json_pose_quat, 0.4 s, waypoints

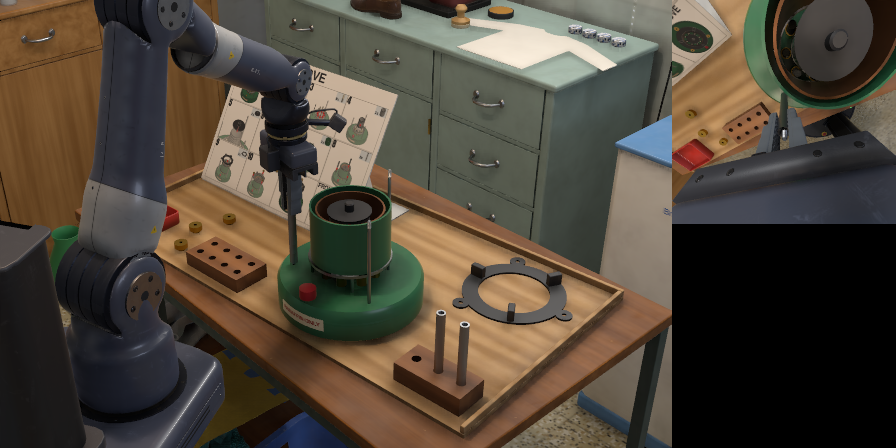R 446 -101 186, 0 -1 -100, -64 -77 1, 13. Base. Camera -803 -616 946, 81 28 -51, 32 -95 -2
{"arm": {"position": [0.446, -0.101, 0.186], "rotation": [0.005, 0.940, -0.341, 0.002], "gripper": 0.013}, "base": [0.000, 0.000, 0.000]}

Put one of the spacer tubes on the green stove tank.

{"arm": {"position": [0.447, -0.102, 0.180], "gripper": 0.027}, "base": [0.000, -0.001, 0.000]}
